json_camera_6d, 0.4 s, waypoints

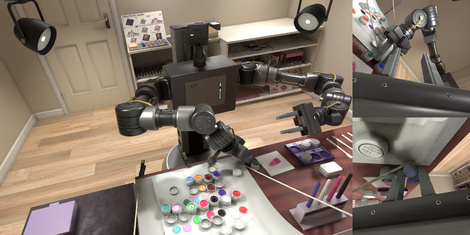R 259 152 813, 61 45 65, -55 -35 76, 26. L 372 25 744, -97 20 -15, -22 -96 17, 41. Base. Camera 623, -8 -82 -57
{"right": {"position": [0.259, 0.152, 0.813], "rotation": [-0.574, 0.818, -0.037, -0.551, -0.352, 0.757], "gripper": 0.026}, "left": {"position": [0.372, 0.025, 0.744], "rotation": [0.107, -0.199, -0.974, -0.220, -0.960, 0.171], "gripper": 0.041}, "base": [0.000, 0.000, 0.000]}

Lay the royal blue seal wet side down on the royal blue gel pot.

{"right": {"position": [0.255, 0.133, 0.799], "rotation": [-0.587, 0.807, -0.057, -0.552, -0.347, 0.758], "gripper": 0.024}, "left": {"position": [0.372, 0.024, 0.744], "rotation": [0.107, -0.199, -0.974, -0.220, -0.960, 0.171], "gripper": 0.041}, "base": [0.000, 0.000, 0.000]}
